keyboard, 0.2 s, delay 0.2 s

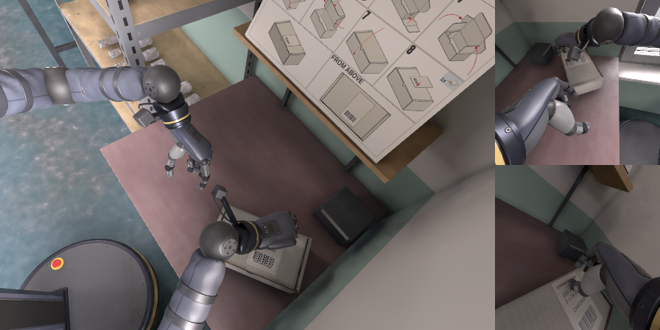R 168 648 169, 35 93 11, 89 -37 27, 16, tips 14 26 124, 15 70 126, 7 44 74, -10 40 66, -22 39 59. L -73 591 265, -25 88 -41, -94 -11 33, 41, tips 15 -8 124, 15 -86 125, 6 -44 74, -10 -40 66, -22 -39 59. Base. Camera 1528, 11 88 46, 99 -13 0

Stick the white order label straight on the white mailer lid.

R> a5 r33 s5 z15 thumb 1 -7 0 index 0 5 0
